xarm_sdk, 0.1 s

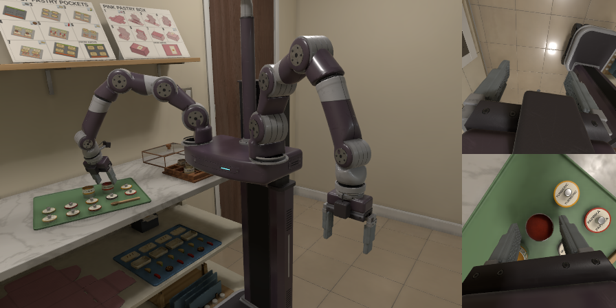R 333 -492 62, -36 -23 -91, -56 83 1, 64. L 174 528 97, 0 0 -100, 0 -100 0, 94. Base. Camera 885 858 542, -67 -69 -27, -71 71 -4
right.set_servo_cartesian([332.6, -491.9, 61.9, 179.5, -25.1, -146.0])
right.set_gripper_position(578)
left.set_servo_cartesian([173.7, 527.6, 97.0, 179.9, 0.1, 0.0])
left.set_gripper_position(850)
base.move(0.0, 0.0, 0.0)

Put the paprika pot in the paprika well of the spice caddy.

right.set_servo_cartesian([332.7, -492.4, 45.4, 179.7, -25.0, -146.0])
left.set_servo_cartesian([173.8, 527.4, 97.1, 180.0, 0.1, 0.0])
base.move(0.0, -0.1, 0.0)
